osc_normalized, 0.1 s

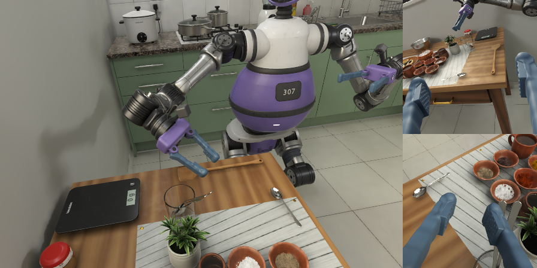R 628 -446 946, 52 66 -54, 67 -71 -21, 34. L 411 93 1002, 24 -97 -7, -97 -24 -5, 100. Camera 1068 -516 1321, -83 11 -55, 17 98 -6

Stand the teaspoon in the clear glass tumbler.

[0.012, 0.115, -0.007, -0.056, 0.079, -0.050, 0.33, 0.000, 0.000, 0.000, 0.000, 0.000, 0.000, -1.00]
